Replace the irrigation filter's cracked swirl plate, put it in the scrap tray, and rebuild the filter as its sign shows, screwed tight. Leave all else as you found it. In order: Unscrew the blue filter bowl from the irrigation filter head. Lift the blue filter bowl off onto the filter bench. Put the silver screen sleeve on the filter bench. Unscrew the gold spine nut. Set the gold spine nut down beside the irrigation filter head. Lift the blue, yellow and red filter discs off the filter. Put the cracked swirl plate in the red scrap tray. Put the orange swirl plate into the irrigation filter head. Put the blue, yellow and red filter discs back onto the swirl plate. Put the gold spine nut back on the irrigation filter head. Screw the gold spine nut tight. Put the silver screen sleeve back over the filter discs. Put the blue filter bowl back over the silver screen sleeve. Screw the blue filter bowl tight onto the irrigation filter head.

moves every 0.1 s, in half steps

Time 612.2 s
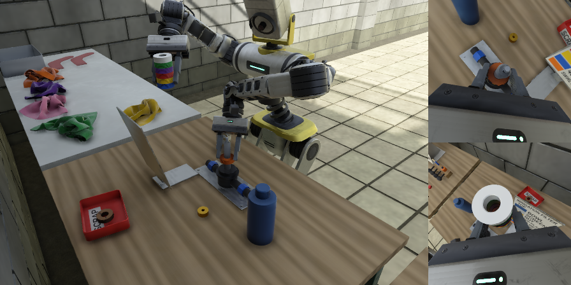C530 R466568450492571430401500511047e462540560 L507634453485579440403500524044e557564434

L500540500
L500526500
L500514500
hold
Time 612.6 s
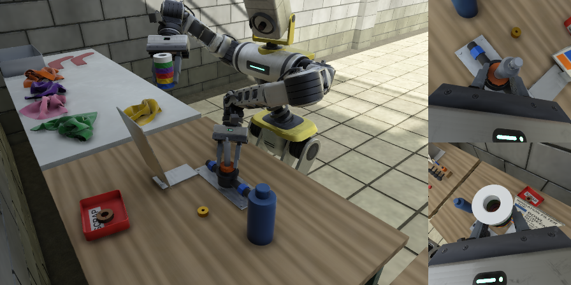C530 R466567450492571430401500511047e462540560 L507640453485579440403500524044e555568433

hold
L500500500
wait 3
L500500500500500500526
hold
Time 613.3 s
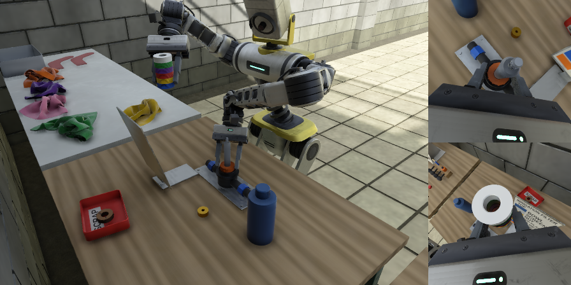C530 R466568450492571430401500511047e462540560 L507640453485579440403500524067e555568433

hold
hold
hold
L503484512
L507466529
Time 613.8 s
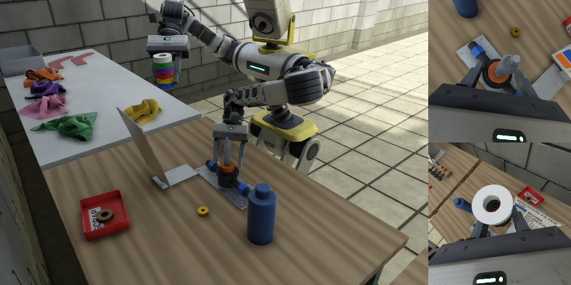C530 R466568450492571430401500511047e462540560 L507639454485579440403500524070e555567434

L514452542512494497500
L521446548527488493500
L537440550537480494500
L550432547541472494500
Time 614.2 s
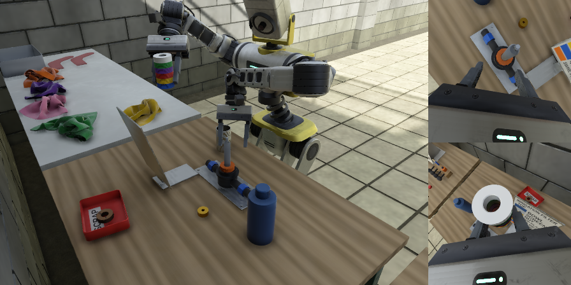C530 R466568450493571430401500511047e462540560 L514626465494590457401499513070e559562434

L559430532538456498500
L563434512534440501484e576482487
L554448485526430503500e580490488
L538466462518428502500e574504487
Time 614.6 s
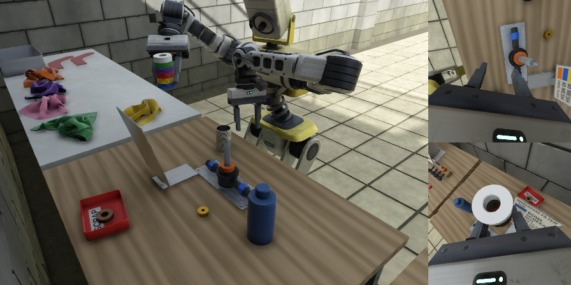C530 R466568450493571430401500511047e462540560 L525614467505597477403499475054e575558430

L516486437512430503500e559516488
L496502419506434503500e539520490
L476520413502440500500e513518493
L460532414500448500500
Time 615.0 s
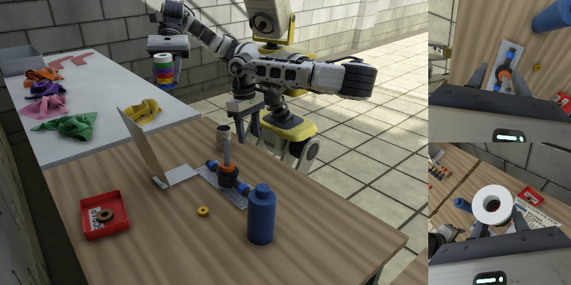C530 R466568450492571430401500511047e462540560 L524615448513598488431501428054e583562428

L448538420500452502500
L439544428501450506500
L432550435503448508500
R502500500 L427554441503444510500
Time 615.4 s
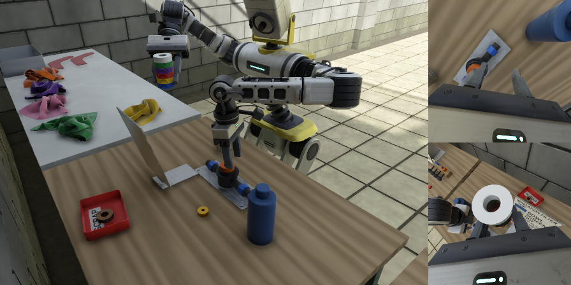C530 R466568450492571430401500511047e462540560 L510624433513599496464501407054e576567427

R516514502 L425556446501440514500e451522503
R534532503 L422560452500436516500e451524505
R554552503 L424564458500442516500e449530507
R568566505500498500500 L429568463499450512500
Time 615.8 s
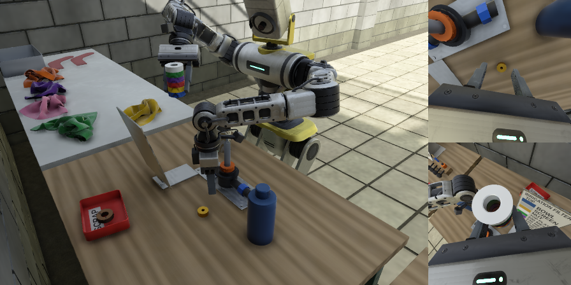C530 R475576451492571430401500511047e463538560 L494638423504600501509500400054e565573429

R576574505500496500500 L448560475497462508500
R576572505 L471546489497474506500
R578572508500498500500 L488528497498486504500
R576574507500496500500e535484471
